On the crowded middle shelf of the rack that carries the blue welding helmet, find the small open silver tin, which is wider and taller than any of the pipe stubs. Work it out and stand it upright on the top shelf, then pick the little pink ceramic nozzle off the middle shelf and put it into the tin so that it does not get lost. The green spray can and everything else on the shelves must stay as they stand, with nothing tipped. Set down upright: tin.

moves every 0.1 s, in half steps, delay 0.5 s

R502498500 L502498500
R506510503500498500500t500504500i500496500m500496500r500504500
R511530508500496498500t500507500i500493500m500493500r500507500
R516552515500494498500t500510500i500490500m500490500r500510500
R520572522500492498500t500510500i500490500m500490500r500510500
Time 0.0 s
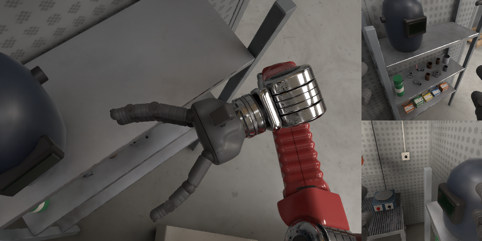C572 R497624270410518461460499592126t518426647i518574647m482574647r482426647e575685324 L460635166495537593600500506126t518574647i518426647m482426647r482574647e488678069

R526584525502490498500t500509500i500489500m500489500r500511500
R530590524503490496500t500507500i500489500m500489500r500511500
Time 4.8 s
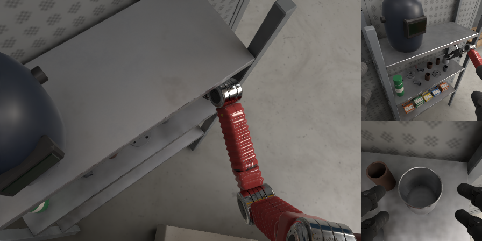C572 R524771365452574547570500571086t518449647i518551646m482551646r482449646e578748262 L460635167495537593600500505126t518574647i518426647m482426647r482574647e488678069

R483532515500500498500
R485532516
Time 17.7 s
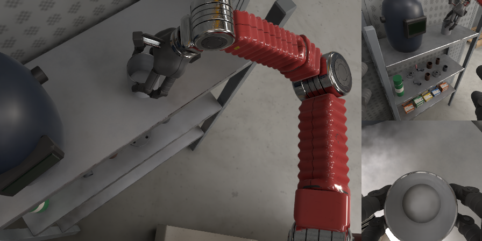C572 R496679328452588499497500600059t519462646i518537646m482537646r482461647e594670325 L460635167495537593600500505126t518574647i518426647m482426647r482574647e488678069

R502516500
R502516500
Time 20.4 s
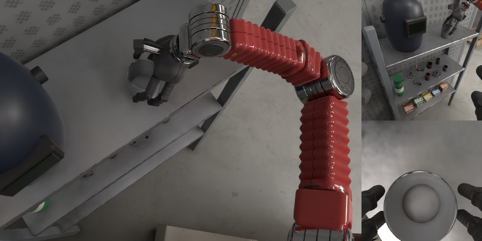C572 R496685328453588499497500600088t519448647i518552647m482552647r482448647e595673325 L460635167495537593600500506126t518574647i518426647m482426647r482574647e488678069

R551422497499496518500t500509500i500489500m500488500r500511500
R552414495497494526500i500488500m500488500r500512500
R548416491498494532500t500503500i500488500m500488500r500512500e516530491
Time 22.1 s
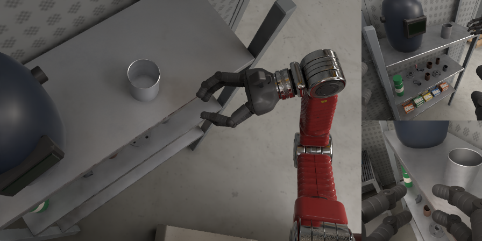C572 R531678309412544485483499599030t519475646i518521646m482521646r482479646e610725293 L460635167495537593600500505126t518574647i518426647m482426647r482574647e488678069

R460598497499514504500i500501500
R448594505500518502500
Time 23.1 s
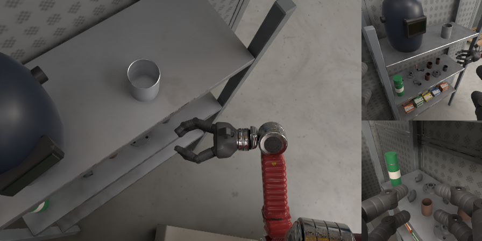C572 R519731302404529503504500600031t519477647i518523647m482523647r482477646e591750229 L460635166495537593600500506126t518574647i518426647m482426647r482574647e488678069

R411544541499522496500e435504512
R411542543499522496500e414500505
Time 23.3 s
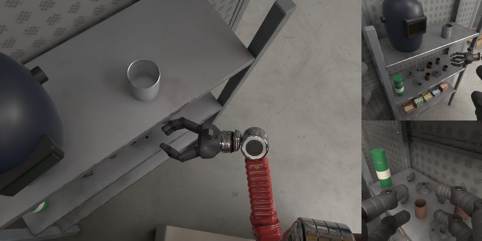C572 R508740306406531512513500599031t519476647i518523647m482523647r482477646e587750226 L460635166495537593600500506126t518574647i518426647m482426647r482574647e488678069

R411542541499522496500e406494501
R411540543499524496500e404490503
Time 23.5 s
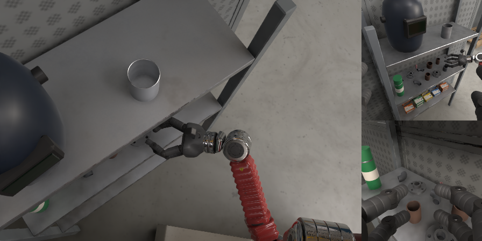C572 R499746310407531520521501598031t519476647i518523647m482523647r482477646e586750228 L460635167495537593600500506126t518574647i518426647m482426647r482574647e488678069

R411540545497524495500e401484508
R412542545497522495500e402478513
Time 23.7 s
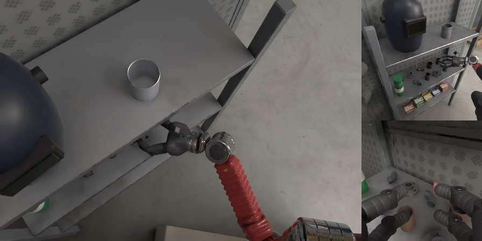C572 R489751314410533527529500596031t519476647i518523647m482523647r482477646e579751229 L460635166495537593600500506126t518574647i518426647m482426647r482574647e488678069

R415542543497522495500e406472515
R419540542496520497500e409468522
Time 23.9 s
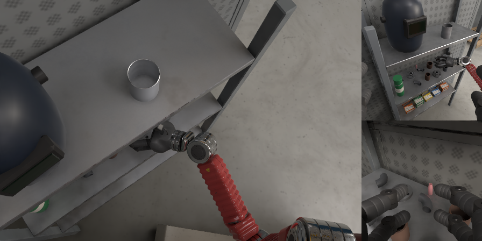C572 R482755318412534532534500594031t519476647i518523647m482523647r482477646e574751229 L460635167495537593600500506126t518574647i518426647m482426647r482574647e488678069

R432536538496518497500e420466524
R447532533498514498500e424462517
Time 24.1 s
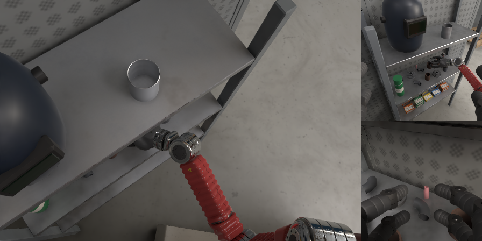C572 R472760322415535539542500591031t519476647i518523647m482523647r482477646e564750230 L460635166495537593600500506126t518574647i518426647m482426647r482574647e488678069

R463526526498510498500e440468516
R475522516e465480516
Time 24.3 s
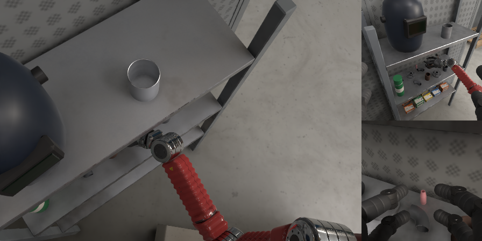C572 R460766328420538547550500586031t519476647i518523647m482523647r482477646e549746232 L460635167495537593600500506126t518574647i518426647m482426647r482574647e488678069

R492510511
R499500504500502500500
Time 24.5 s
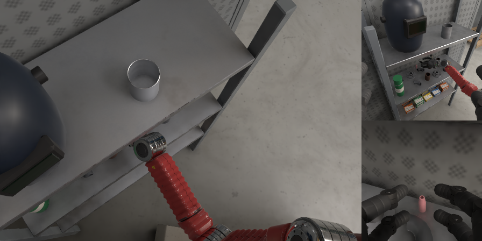C572 R451771332424539551556500583031t519476647i518523647m482523647r482477646e540742235 L460635167495537593600500506126t518574647i518426647m482426647r482574647e488678069

hold
hold
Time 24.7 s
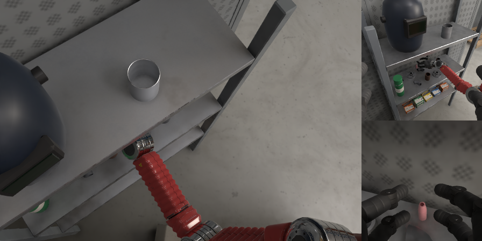C572 R445774335426540555559500580031t519476647i518523647m482523647r482477646e533739236 L460635167495537593600500506126t518574647i518426647m482426647r482574647e488678069

R497510506
R490522510
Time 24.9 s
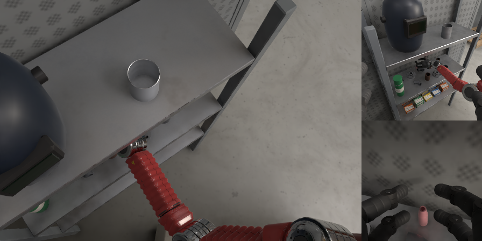C572 R443776336427541555560500580031t519476647i518523647m482523647r482477646e532738237 L460635166495537593600500506126t518574647i518426647m482426647r482574647e488678069

R488526512
R486524512
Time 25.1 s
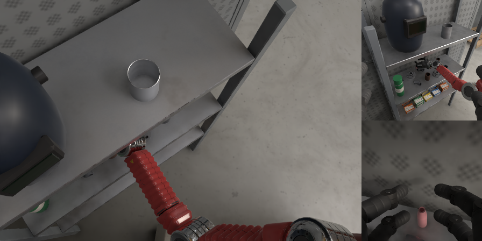C572 R443777337428540556561500579031t519476647i518523647m482523647r482477646e531738238 L460635167495537593600500506126t518574647i518426647m482426647r482574647e488678069

R486524510
R488520508
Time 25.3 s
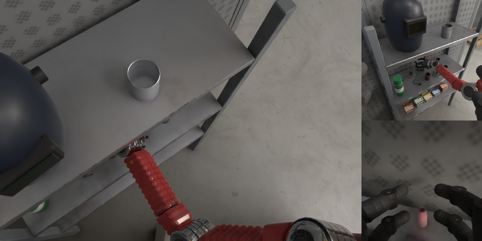C572 R443777337428541556561500579031t519476647i518523647m482523647r482477646e531738238 L460635166495537593600500506126t518574647i518426647m482426647r482574647e488678069

R495510505
R500502502
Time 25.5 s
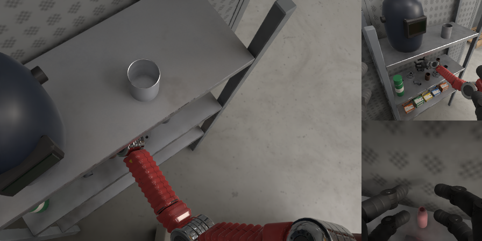C572 R441780338428541556561500579031t519476647i518523647m482523647r482477646e532738242 L460635167495537593600500506126t518574647i518426647m482426647r482574647e488678069

hold
hold
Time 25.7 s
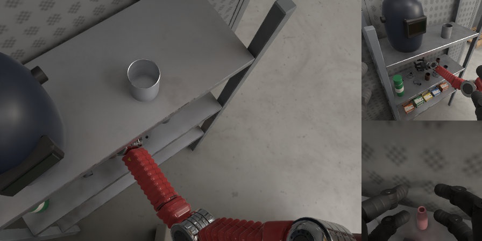C572 R439783340428541556561500579031t519476647i518523647m482523647r482477646e532737246 L460635167495537593600500506126t518574647i518426647m482426647r482574647e488678069

Rt500502500i500498500m500497500r500501500
Rt500505500i500494500m500494500r500505500
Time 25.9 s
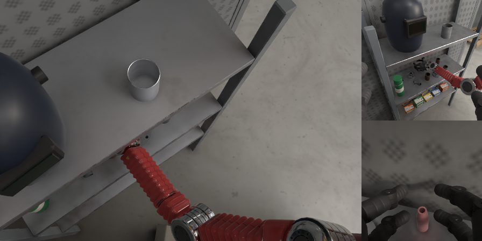C572 R438786340428541556561500579031t519476647i518523647m482523647r482477646e532737248 L460635167495537593600500506126t518574647i518426647m482426647r482574647e488678069

Rt500505500
Rt500505500i500494500m500494500r500505500
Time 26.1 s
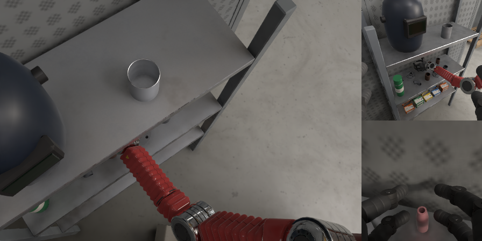C572 R438786340428541556561500579031t519476647i518523647m482523647r482477646e532737248 L460635166495537593600500506126t518574647i518426647m482426647r482574647e488678069

Rt500505500i500494500m500494500r500505500
Rt500505500i500494500m500494500r500505500
Rt500505500i500494500m500494500r500505500
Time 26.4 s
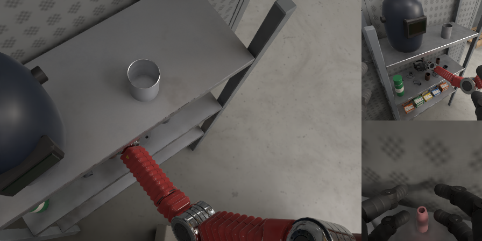C572 R438786341428541556561500579029t519477647i518523647m482522647r482477646e532737248 L460635167495537593600500506126t518574647i518426647m482426647r482574647e488678069

Rt500505500i500494500m500494500r500505500
Rt500505500i500494500m500499499r500500499
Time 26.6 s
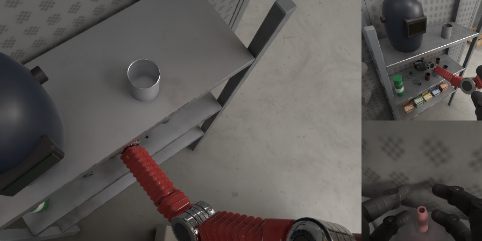C572 R438786340428541556561500579023t519480647i518519647m482519647r482480646e532737248 L460635167495537593600500506126t518574647i518426647m482426647r482574647e488678069

Rt500505500i500494500r500500499
Rt500505500i500494500
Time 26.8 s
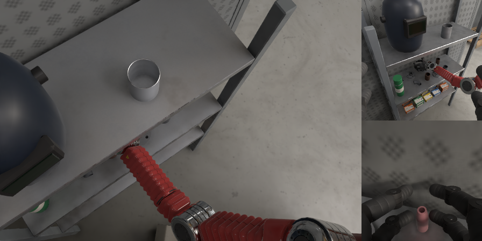C572 R438786340428541556561500579016t519484647i518516647m482515647r482483646e532737248 L460635167495537593600500506126t518574647i518426647m482426647r482574647e488678069

Rt500505500
Rt500503498i500495497m500493497r500506498
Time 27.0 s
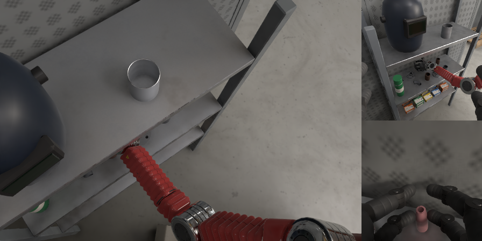C572 R438786340428541556561500579009t519487647i518512647m482513648r482484647e532737248 L460635167495537593600500505126t518574647i518426647m482426647r482574647e488678069

Rm500493498
Rm500493498
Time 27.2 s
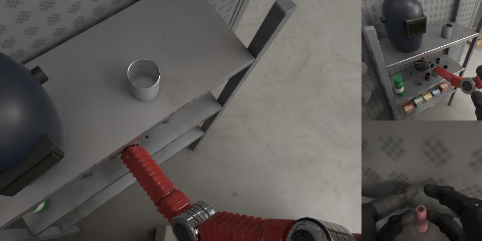C572 R438786340428541556561500579003t519490647i518509647m482513648r482484647e532737248 L460635167495537593600500505126t518574647i518426647m482426647r482574647e488678069

hold
Rt500502499
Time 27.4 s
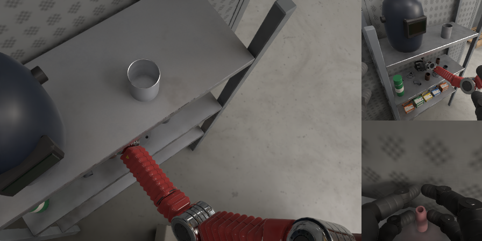C572 R438786340428541556561500579000t519492647i518506647m482513647r482484646e532737248 L460635167495537593600500505126t518574647i518426647m482426647r482574647e488678069

R502492500
R505476497500498502500
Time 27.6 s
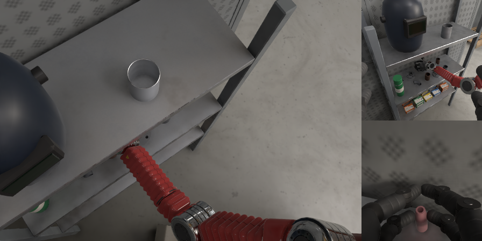C572 R438786340428541556561500579000t519493647i518506647m482512646r482484646e532737248 L460635167495537593600500505126t518574647i518426647m482426647r482574647e488678069

R507456495503496507500
R509442494508490512500
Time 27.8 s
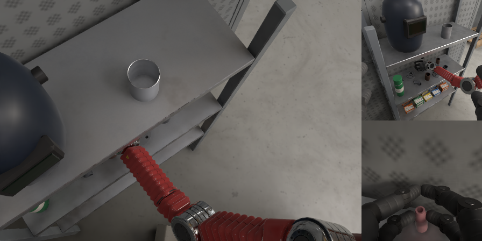C572 R438786340428541556561500579000t519493646i518506646m482512646r482484646e532737248 L460635167495537593600500505126t518574647i518426647m482426647r482574647e488678069

R512434490511482518500e559530511
R521436484513478521500e581536523
